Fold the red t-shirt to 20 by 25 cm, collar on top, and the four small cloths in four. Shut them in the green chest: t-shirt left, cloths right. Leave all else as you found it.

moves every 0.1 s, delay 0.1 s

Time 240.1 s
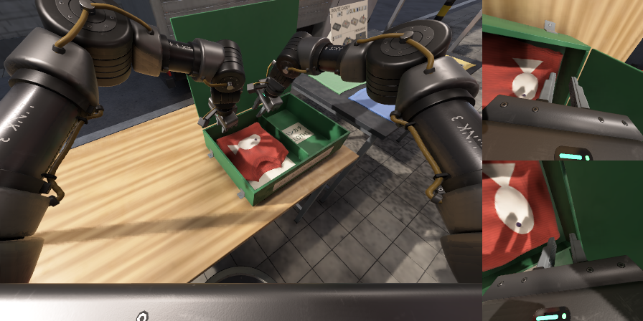C552 R515616402468590528453459578027e568537330 L481616379486592536445463575027e444526326 E500552

R508482499501500501500 L498483494501500499500
R509483498501500501503 L497483493501500499503e493483495
R511483497 L498483492500500499503e493484495
R510483497 L498483491500500499500
R511485497 L498485491
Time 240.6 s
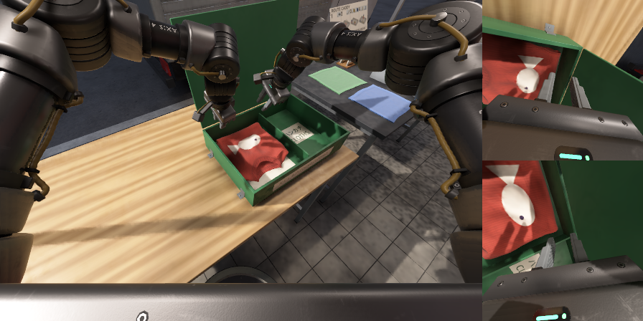C552 R519607401467590529454458578030e574531328 L480607376488592537444463574030e439519324 E500552

R510487497501500500500 L498487492
R508490497 L499490493501500500500
R506493498 L500493495
R503496499 L500496497
R501499499
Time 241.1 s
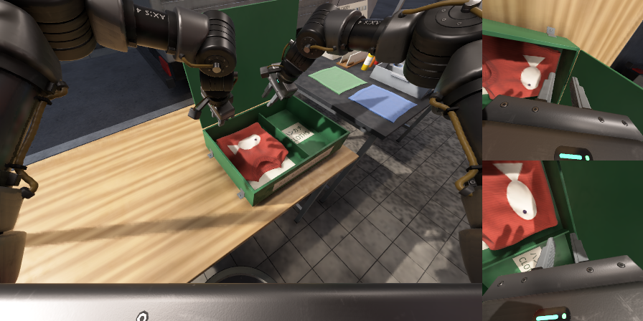C552 R523602400467589530454457577030e579527326 L479602373489592538444462574030e436515323 E500552

hold
hold
hold
R503503496499500499503 L502503495498500499500
R507506492497499497506 L504506490495501498506
R513511486495499494500 L507511483492501498500
